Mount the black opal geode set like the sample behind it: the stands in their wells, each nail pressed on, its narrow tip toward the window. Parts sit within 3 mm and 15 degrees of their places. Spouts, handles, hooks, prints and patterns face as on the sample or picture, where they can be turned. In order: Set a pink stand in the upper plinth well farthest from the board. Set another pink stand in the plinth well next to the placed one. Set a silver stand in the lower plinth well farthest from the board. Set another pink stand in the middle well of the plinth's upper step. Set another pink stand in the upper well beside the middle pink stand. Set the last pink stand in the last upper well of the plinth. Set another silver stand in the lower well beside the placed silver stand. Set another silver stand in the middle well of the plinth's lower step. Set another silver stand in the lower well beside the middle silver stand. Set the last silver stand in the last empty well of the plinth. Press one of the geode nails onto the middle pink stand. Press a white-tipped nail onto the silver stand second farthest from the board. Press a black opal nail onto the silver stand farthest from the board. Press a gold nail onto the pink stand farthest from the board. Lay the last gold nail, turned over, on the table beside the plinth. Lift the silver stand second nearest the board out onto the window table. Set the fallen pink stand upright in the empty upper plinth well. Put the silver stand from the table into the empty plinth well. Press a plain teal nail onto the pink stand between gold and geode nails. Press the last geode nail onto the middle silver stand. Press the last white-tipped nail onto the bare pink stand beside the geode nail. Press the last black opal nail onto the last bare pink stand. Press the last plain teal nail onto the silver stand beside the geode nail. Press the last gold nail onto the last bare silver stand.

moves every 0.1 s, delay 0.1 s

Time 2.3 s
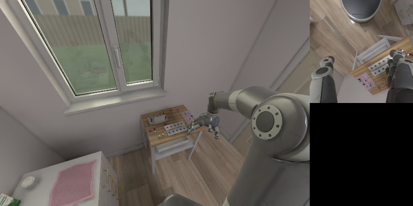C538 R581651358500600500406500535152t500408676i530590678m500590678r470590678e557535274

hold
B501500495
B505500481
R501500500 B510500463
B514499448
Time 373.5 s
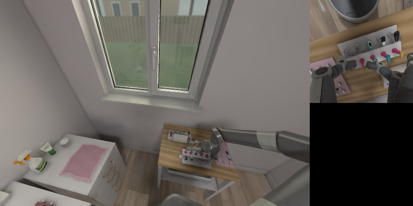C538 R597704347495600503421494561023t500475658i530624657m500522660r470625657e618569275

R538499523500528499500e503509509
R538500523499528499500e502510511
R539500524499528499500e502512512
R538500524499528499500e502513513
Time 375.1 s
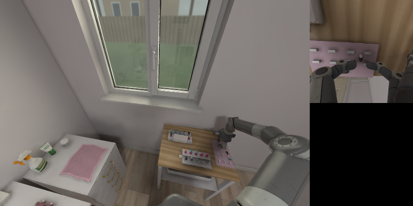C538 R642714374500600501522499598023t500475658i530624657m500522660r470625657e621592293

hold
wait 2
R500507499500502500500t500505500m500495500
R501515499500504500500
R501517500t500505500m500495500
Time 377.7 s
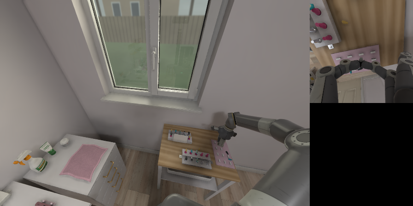C538 R623696364501600502560498580004t500484658i530612667m500511661r470614665e613569285

R452500476499527500500
R453500476500527501500
R454501476500527501500e478479496
R459504478500524501500
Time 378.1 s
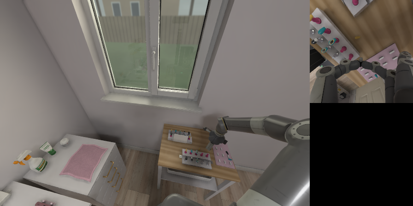C538 R603696353502600501587498550004t500484658i530612667m500511661r470614665e602557283

R465507482499520501500
R479509489499513501500
R492509496
R499505499
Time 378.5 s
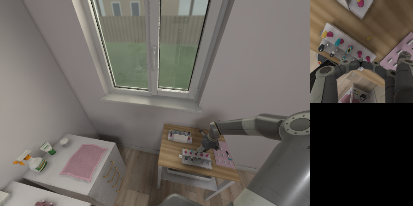C538 R595700349501600501593499536004t500484658i530612667m500511661r470614665e597555285

R500501500500500500500
R500500500
hold
hold
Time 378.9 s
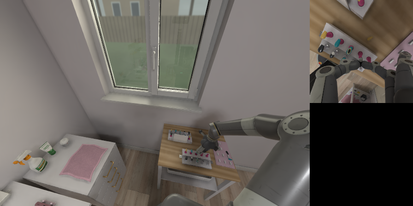C538 R595700349502600501593498536004t500484658i530612667m500511661r470614665e597555285

hold
hold
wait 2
R499509500500499500500i500506495
R498518500500498500500i500507495
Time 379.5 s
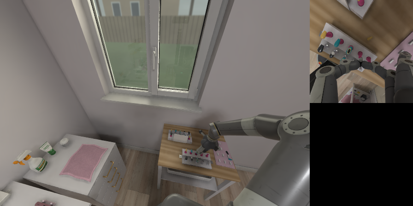C538 R595703349501600501593499537004t500484658i530612667m500511661r470614665e597556286

R499518500500498500500r500501499
R500514499
R500512499
R500512500
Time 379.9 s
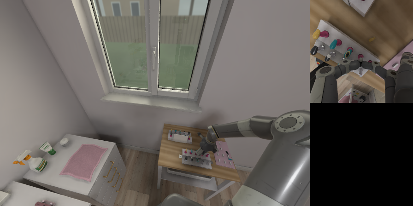C538 R595708350502600501593498538004t500484657i530617664m500511659r470615664e598559290

R500515500
R500517500
R500516499
R500514499
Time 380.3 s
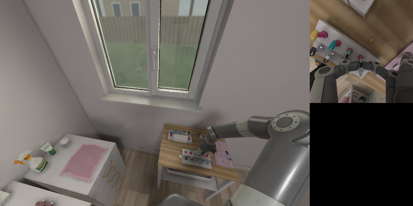C538 R595709350502600501593498538005t500484655i530617663m500512657r470615664e599560292

R500506499499501500500e504504501
R500498499499505501500
R500497499499518502500
R500498499499530503500
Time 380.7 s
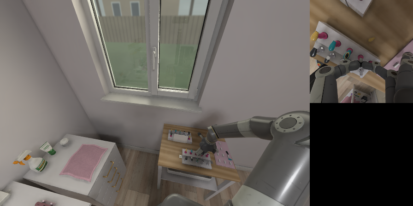C538 R595708349501600500597499526004t500484658i530617663m500511660r470615664e598559290

R500499499499533504500
R500500499500528503500
R500501499500516501500
hold
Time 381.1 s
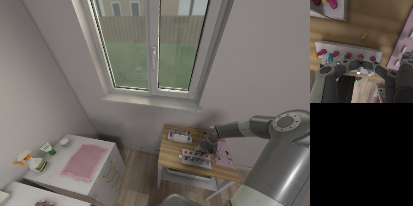C538 R595708349497600500599503487004t500484658i530617663m500511660r470615664e597559291

hold
hold
hold
R500498500i500502498m500493497
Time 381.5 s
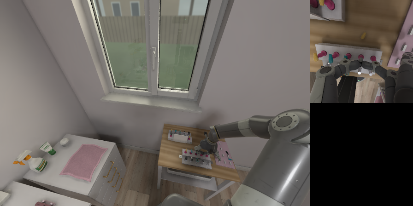C538 R595708349497600500599503486004t500484658i530617663m500511660r470615664e597559290

R500496500
R500496500i500501499r500499501
Rr500498502
Ri500502498r500496503
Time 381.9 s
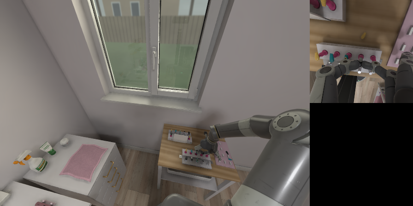C538 R595706349497600500599503487004t500483658i530615665m500510661r470615665e597558290

Ri500501499r500496503
Rr500496503
Ri500502498r500496502
Rt500503498i500502499m500495497
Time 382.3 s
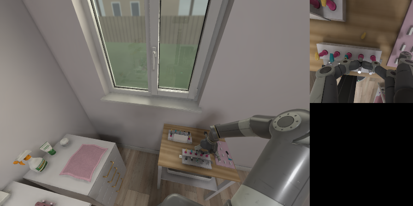C538 R595706349497600500599503487004t500483658i530612667m500510661r470610668e597558290

R500502499t500501499i500502499m500498499r500501499
R500504499t500499500i500502499m500501500r500503498
Rt500498500m500502500
Rt500496500m500504500
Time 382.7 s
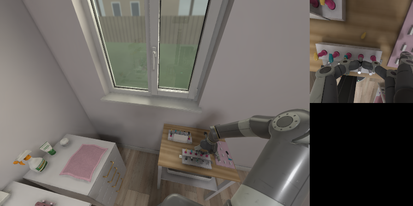C538 R595708349497600500599503487005t500483658i530613667m500511661r470611667e597559290

Rt500495500m500505500
Rt500493500i500506495m500509500r500507495
Rt500496500i500509493r500510493
Ri500509492r500510493
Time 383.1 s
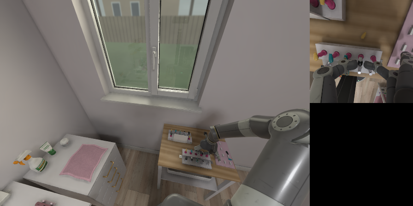C538 R595707349497600500599503487020t500477658i530619662m500520661r470618662e597559290

Ri500507494r500508494
R500499500t500498500m500503500
R500498500r500502498
R500495500i500501499
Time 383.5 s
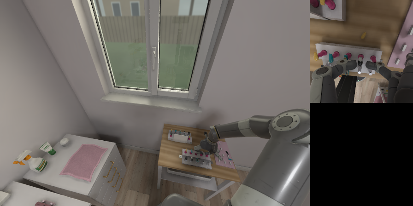C538 R595707349497600500599503487024t500475658i530624658m500523661r470623658e597558290

R502491501t500499500i500501499r500501499
R507487501r500503497e504496489
R521486503500498500500
R537488505500496500500
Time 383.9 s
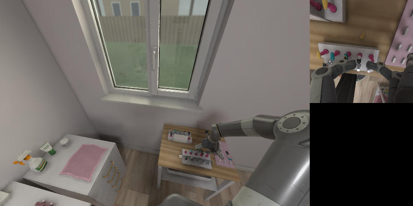C538 R599702350497600500599503488025t500475658i530624657m500523661r470622659e599557286

R548494506500494499500
R553499507500494499500
R556500508500494499500
R557501508500494498500e522519498
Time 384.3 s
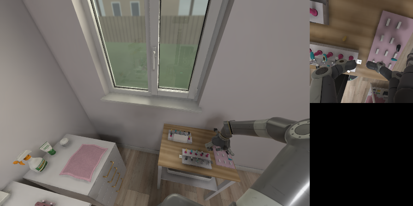C538 R622700353498600500600502497025t500475658i530625657m500523661r470622659e607562283

R556501508500494498500e521520498
R554501508500494498500e519522500
R550507507500495498500e518524503
R543516507500495498500e516527506
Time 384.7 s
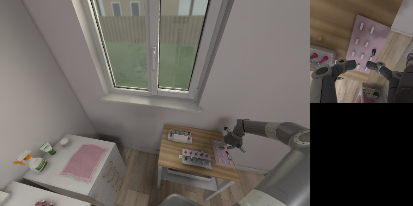C538 R646702356500600500600500506025t500475658i530625657m500523661r470622659e616573284

R529527505e514528508
R515532502501499499500
R505524501501499499500
R501512500
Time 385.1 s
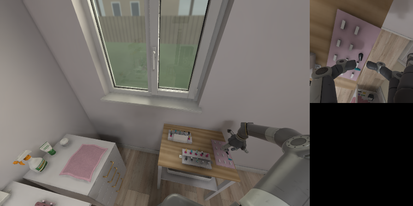C538 R654714357501600500600499510025t500475658i530625657m500523661r470622659e621583286

R499504500
hold
hold
hold
hold
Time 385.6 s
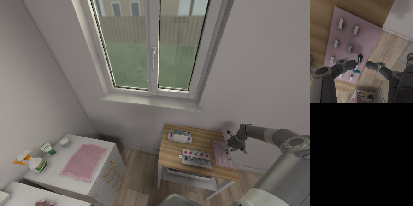C538 R654714357501600500600499510025t500475658i530625657m500523661r470622659e621584287

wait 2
R498507501t500505500m500494500r500502498
R497514501
R498516501t500505500
R500514500t500504500m500494499r500503497
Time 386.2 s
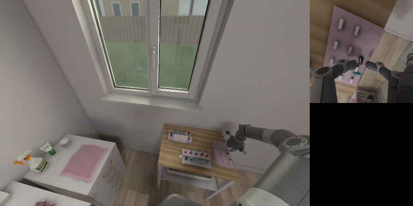C538 R653719358501600500600499510016t500479658i530625657m500518661r470621660e622586288

R501509500t500503500m500494499
R500505500t500503500m500494500
Rt500503500m500495500
Rt500504500m500495500
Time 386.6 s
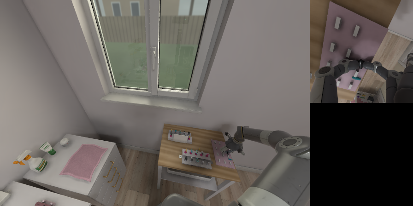C538 R653721358501600500600499510007t500482658i530625657m500512660r470621660e622588289

Rt500500499m500497498
Rt500502498i500496504m500495497r500501499
Rt500503498i500493506m500494497r500499500
R500501500r500499501
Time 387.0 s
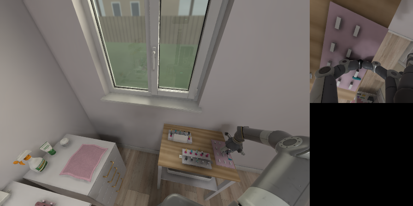C538 R653721358501600500600499510007t500481657i530622659m500511660r470619662e622588289

R500499500t500504499i500497503
R500496500i500497502r500502498
R500489499
R500479499
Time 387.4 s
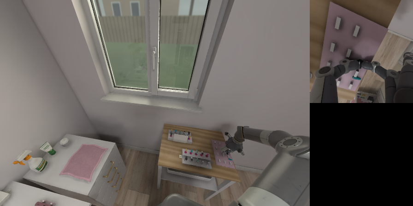C538 R653719358501600500600499510005t500482658i530616664m500510660r470618662e621586288

R500464500i500497502r500497502e494479490
R498453500500497500500r500495503e491472487
R492453498500489500500e490471486
R483463496499480500500e491475486
